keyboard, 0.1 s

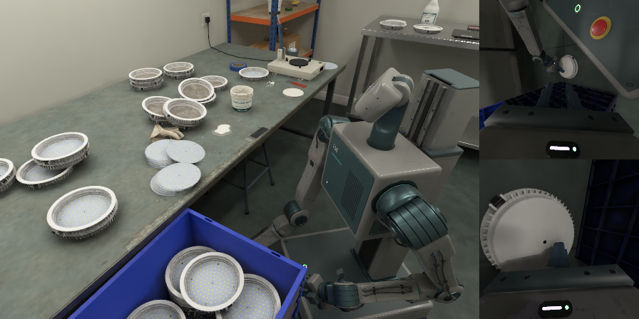R -62 1365 723, -18 83 -53, -27 -56 -78, 0. L 215 1021 587, -51 71 49, 51 71 -49, 26. Camera 1412, 0 59 81, 100 1 0

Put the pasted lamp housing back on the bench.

R> a6 s3
